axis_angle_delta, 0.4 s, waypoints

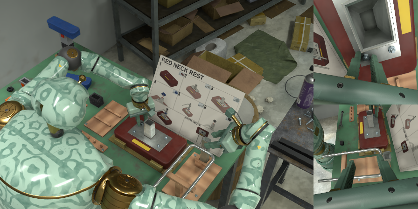R 470 -296 261, -7 74 -67, 100 9 -1, 47. L 514 70 69, 1 0 -100, -85 53 -1, 21. Base. Camera -290 -664 1298, 54 44 -72, 61 -79 -2

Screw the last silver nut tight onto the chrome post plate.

right position: 0.0 0.0 0.0
left position: 0.0 0.0 0.0; rotation: -0.01 0.00 1.00 52.8
base: 0.0 0.0 0.0
